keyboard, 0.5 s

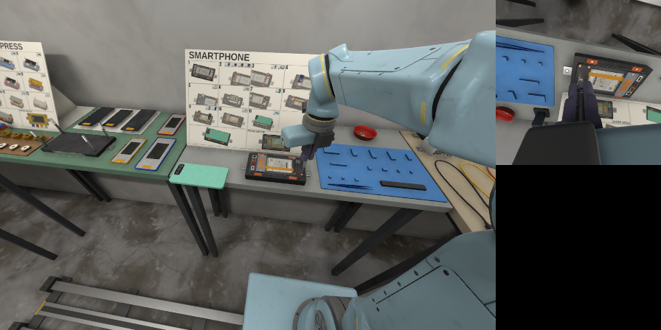R 156 322 347, 1 100 -1, -97 1 -25, 7. Base. Head 8 46. Camera 426, 0 72 70, 100 0 0

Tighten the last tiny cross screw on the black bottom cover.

> a1 f2 w3 k1 q53 j1 x6
